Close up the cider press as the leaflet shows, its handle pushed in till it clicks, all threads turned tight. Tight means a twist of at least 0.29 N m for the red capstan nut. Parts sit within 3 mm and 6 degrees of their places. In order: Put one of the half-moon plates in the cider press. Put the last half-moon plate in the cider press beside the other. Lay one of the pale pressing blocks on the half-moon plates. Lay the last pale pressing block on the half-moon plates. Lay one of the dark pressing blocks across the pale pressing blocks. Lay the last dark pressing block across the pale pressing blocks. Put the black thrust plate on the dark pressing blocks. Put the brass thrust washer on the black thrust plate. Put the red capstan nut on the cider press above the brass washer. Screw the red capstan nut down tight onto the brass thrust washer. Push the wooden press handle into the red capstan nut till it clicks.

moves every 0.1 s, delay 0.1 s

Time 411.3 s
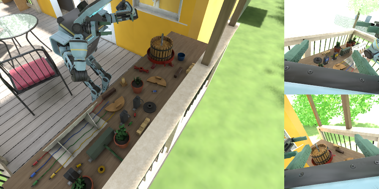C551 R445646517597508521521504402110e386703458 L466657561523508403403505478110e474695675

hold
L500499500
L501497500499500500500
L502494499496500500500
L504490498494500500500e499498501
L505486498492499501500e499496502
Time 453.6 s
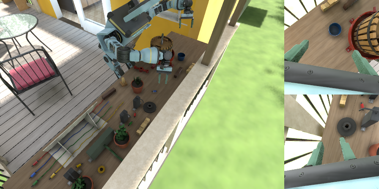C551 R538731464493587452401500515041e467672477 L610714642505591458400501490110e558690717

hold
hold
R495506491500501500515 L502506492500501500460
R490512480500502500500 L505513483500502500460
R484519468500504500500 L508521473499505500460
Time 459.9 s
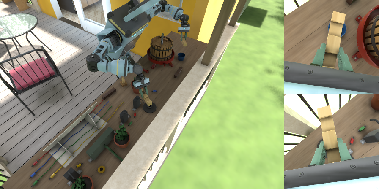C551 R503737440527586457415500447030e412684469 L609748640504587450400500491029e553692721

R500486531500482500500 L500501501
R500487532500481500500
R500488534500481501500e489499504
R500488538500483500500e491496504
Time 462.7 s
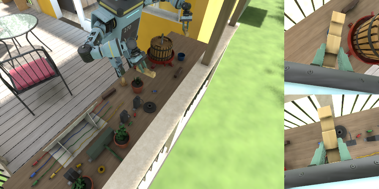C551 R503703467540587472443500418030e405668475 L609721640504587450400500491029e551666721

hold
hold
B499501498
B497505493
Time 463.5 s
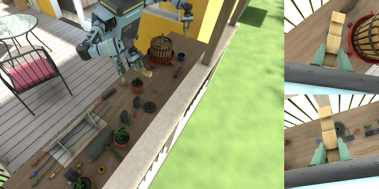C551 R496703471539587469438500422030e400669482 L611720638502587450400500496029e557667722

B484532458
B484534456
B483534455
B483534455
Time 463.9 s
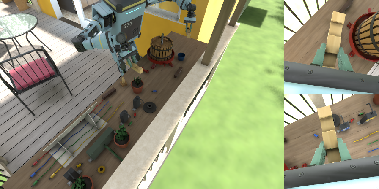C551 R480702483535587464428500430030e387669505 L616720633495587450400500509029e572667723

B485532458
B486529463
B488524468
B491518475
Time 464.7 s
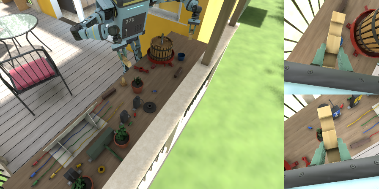C551 R463702500528587459418500443030e373669541 L622720625487586452403500526029e595667721

hold
hold
hold
R507499510500499500500
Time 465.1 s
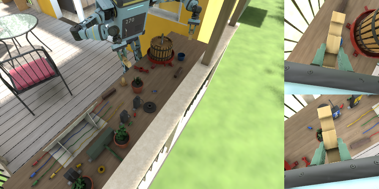C551 R463702500528587459418500443030e374669541 L621720625487587452403500526029e595667721

R514498520500497500500
R521497530500493500500
R527497538500488500500
R528497539500484500500
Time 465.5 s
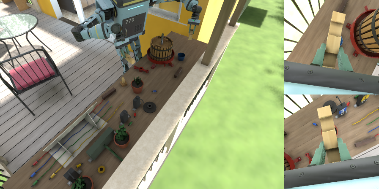C551 R470702510532587462422500437030e377669539 L621720625487587452403500526029e595667721

R526496537500482500500
R525497536500481500500
R525497536500481500500e517500492
R525497536500481500500
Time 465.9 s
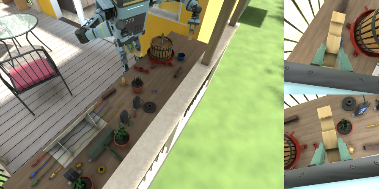C551 R481700527540587471443500418030e384671536 L621720625487587452403500526029e595667721

R524497536500481500500
R524497536500481500500
R525497536500482499500
R524497536500482499500
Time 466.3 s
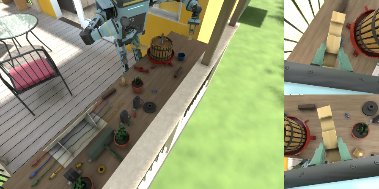C551 R492699543547587484468499405030e393672532 L621720625487587452403500526029e595667721

R524497536500481500500
R524497536500481500500e531499494
R524497536501481500500
R523496536500481500500
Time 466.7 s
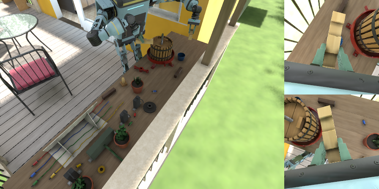C551 R504698561550587500500500400030e410673529 L621720625487587452403500526029e595667721

R523497536500482500500
R523497536500482499500
R523498536500481499500
R523499536500481500500
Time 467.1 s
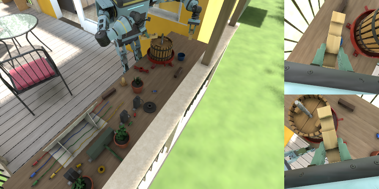C551 R514697577548587514528500404030e427674529 L621720625487587452403500526029e595667721

R523501536501482500500
R523502536500482500500
R522504535500481500500
R521507535500481499500
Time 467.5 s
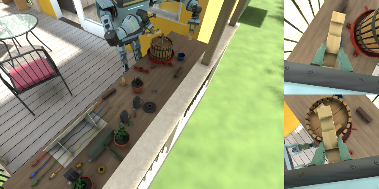C551 R524698593541587527554500416030e444675533 L621720625487587452403500526029e595667721

R521511534501482499500
R520516533501482500500
R519522531500482500500
R516531526500485499500
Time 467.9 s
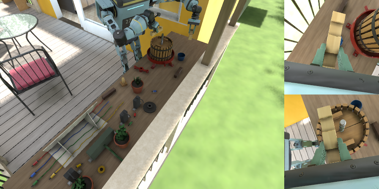C551 R532704606534587537573500432030e455678538 L621720625487587452403500526029e595667721

R512537519500490499500
R506532510500495500500
R502522503
R500512501
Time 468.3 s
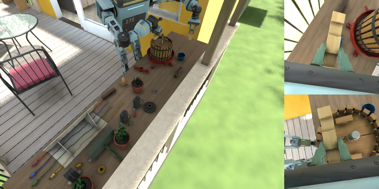C551 R537719613529587541582500442030e461687544 L621720625487587452403500526029e595667721

R500504500
hold
hold
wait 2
R500508498
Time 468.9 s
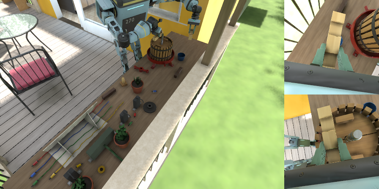C551 R537720613529587541582500442030e461687545 L621720625487587452403500526029e595667721

R500517497500499500500
R500520497
R501517498
R501515499
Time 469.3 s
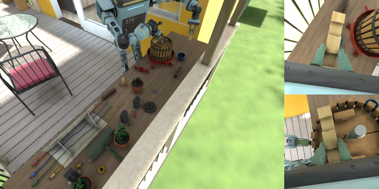C551 R537728612528587541582500443030e459691545 L621720625487587452403500526029e595667721

R501513499
R501511499
R501509499
R500505499
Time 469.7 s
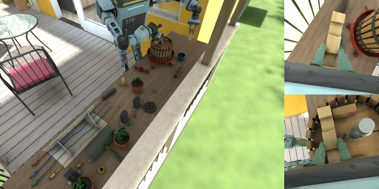C551 R537733611528587541582500443030e458694546 L621720625487587452403500526029e595667721

R500503499500500500511
hold
hold
hold
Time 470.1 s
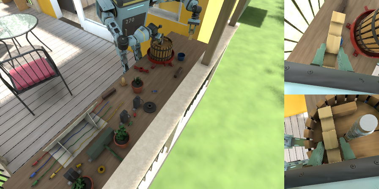C551 R537734611528587541582500443041e458694546 L621720625487587452403500526029e595667721

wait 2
R498491498 L489499496500501500500
R496481495 L477497491500502500500
R491475489499501500500 L466495486500505500500
R486476483500502500500 L457494482500508500500
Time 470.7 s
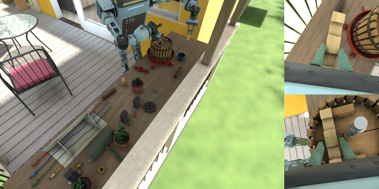C551 R536729610528587541582500443041e458692545 L615719623486587452404500528029e595667721

R479486473500508500500 L451494480500509500500
R473497466500514500515 L450494480500509500500
R474503468500517501500e460498484 L449494480500510501500
R479504472500518501500 L449494480500510501500
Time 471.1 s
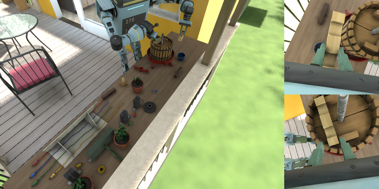C551 R525724596535587535570500428056e442689536 L591716613479587455410500543029e598673714

R483505475499518501500 L451496480500510500500
R483506477499519500500 L451499480500510500500
R483506477500519500500 L453503481500509500500
R483506476500519501500 L458508484500507500500e502516470
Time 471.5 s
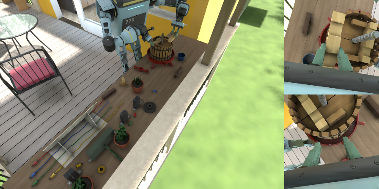C551 R518726586543587524550500413056e432689534 L572715605473587458416500554029e600680704

R483507476500519501500 L473513489
R483507477500519500500 L488515495
R482507477500518500500 L496510499
R482507477500518501500
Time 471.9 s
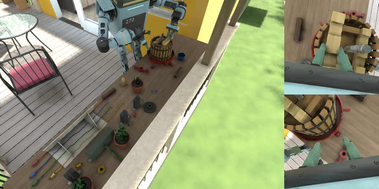C551 R510729574547588510520500402056e416691533 L562721600471587459418500558029e600686696

R482507477500519501500
R483507476500519501500
R482508476500519501500e478499503
R482508477500519500500e479498503
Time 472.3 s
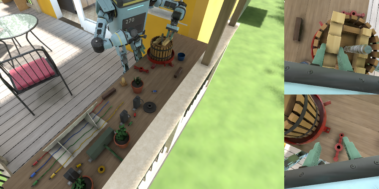C551 R502732564547588496491500400056e406692534 L562721600471587459418500558029e600686696

R481508477500519500500 L500500500
R481508477500518501500
R481506477500518501500
R481507477500519501500
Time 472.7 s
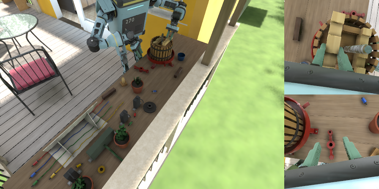C551 R493736554543589483463500407056e398692536 L562721600471587459418500558029e600686696

R481508477500519500500
R481508477500519500500
R480507477500519501500
R480507478500519501500
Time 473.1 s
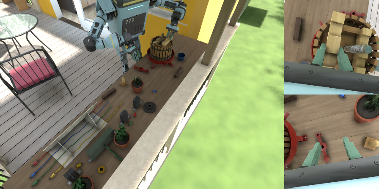C551 R486739545537589473441500419056e392692538 L562721600471587459418500558029e600686696

R480507478500519500500e488496503
R480508478500518500500
R480507478500518500500
R480507479501519501500
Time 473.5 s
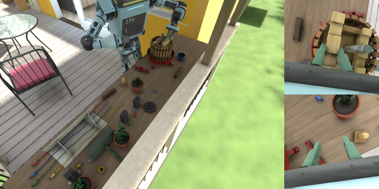C551 R477742535528589464421500439056e387691539 L562721600471587459418500558029e600686696

R479508478501519501500
R479508478500519500500
R479507479500519500500
R479508479501519500500
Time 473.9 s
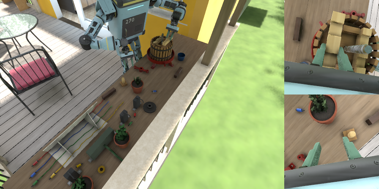C551 R468745525516589458406500465056e383691541 L562721600471587459418500558029e600686696

R479508479501518500500
R480508480500518500500
R480509480500519501500
R479509480501519501500e499498500
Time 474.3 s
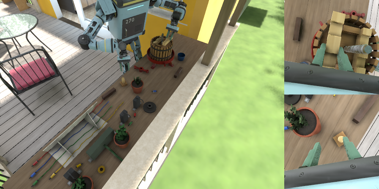C551 R458749515501590456400500496056e381691543 L562721600471587459418500558029e600686696

R479509481501519500500e498497500
R480509480500519500500
R480511481500518500500
R481511481501518500500
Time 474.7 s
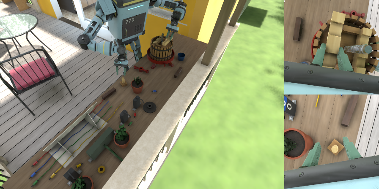C551 R450753507490590457402500522056e380690543 L562721601471587459418500558029e600686696

R480512482501519500500
R480513482500519500500
R480516481500519500500
R480520480500518499500
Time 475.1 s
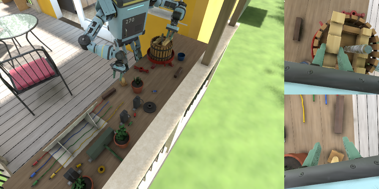C551 R440759498477590463414500552056e381693543 L562721601471587459418500558029e600686696

R480528480501515499500
R482533482500512500500
R489530489500507500500
R496523496
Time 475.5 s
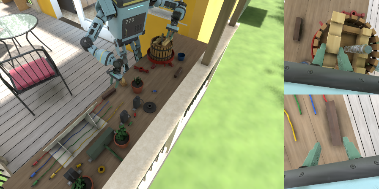C551 R432772491472591469425500567056e384698544 L562721600471587459418500558029e600686696

R500512499
hold
hold
R496507501 L496507503
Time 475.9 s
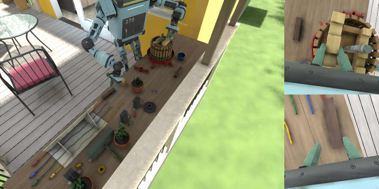C551 R432775490472591468425500566056e385699544 L562721600471587459418500558029e600686696

R492515502500501500500 L493514505499499501500
R491517500 L494517504
R494515497 L497515503
R496513497 L499513501
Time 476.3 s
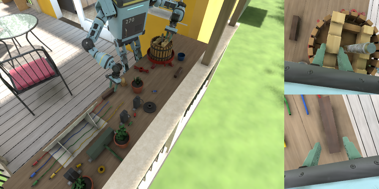C551 R429781490472591469426500567056e385700545 L559727602471586458418500557029e599687698

R497510497 L499512501
R498505498 L499510501
L499509501
L499505500
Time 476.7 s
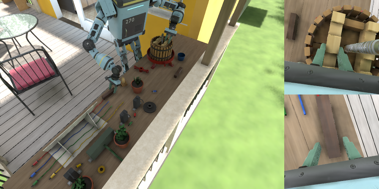C551 R428785489472591469426500567056e386702546 L559732603471586458418500557029e598689699

L499503500
hold
R500500500500500500460 L499502500501500500510
R500500500500500500460
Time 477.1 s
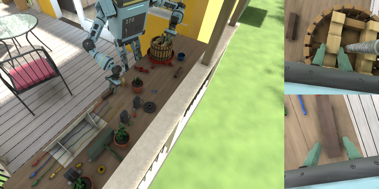C551 R428785489472591469426500567048e386702546 L559733603471586458418500557035e598690699

R500500499500500500460 L500501500500500500500
R500499499500500500467
hold
hold
R500500500
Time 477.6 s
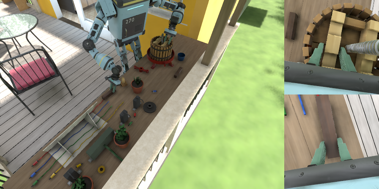C551 R428785489472591469426500567029e386702546 L559733603471586458418500557039e598690699

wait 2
R501490500e497492497 L502491502
R502478502 L504481504
R507467507500498500500 L507473504
R514463514500496500500 L512472500
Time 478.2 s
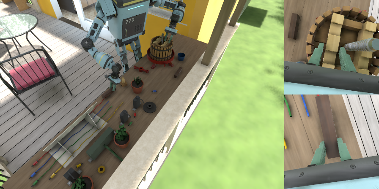C551 R429778490472591469425500567029e385699545 L560728604471586458418500557039e599688700

R520459519500494501500 L523477485
R524458522500492501500 L532486471500500500516
R526460523500491500500 L535494463500499500500
R526460523500491500500 L536499461
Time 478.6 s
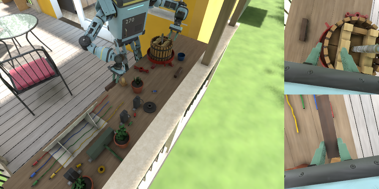C551 R440758500476591465418500557029e381693543 L573719593471586458417500556055e600687691

R526460524500491500500 L535504461501499500500
R527461525500491500500 L534509461
R527463525500491501500 L532518463500498499500
R527462525500491501500e517494490 L530527467
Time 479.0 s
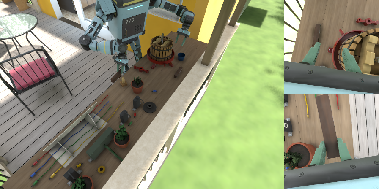C551 R451741511481590462411500545029e386691540 L588723577472587459417499555055e599690675

R528462526500490500500e520489487 L524537473500498499500
R529463526500490500500e523481484 L519545479
R529465527501491500500e527474483 L513552485500499499500
R529463527500491500500e530469483 L510552489500498499500
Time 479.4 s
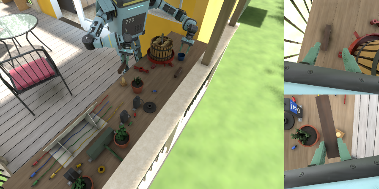C551 R464725523486590460405500532029e396683534 L597741567473587459416499554055e595696665

R529467527500493500500e532467485 L506554494
R527473526500495500500e533468488 L503555497500499499500
R521484520500497500500e526473492 L502551498
R513498513e518484496 L500549501500499499500
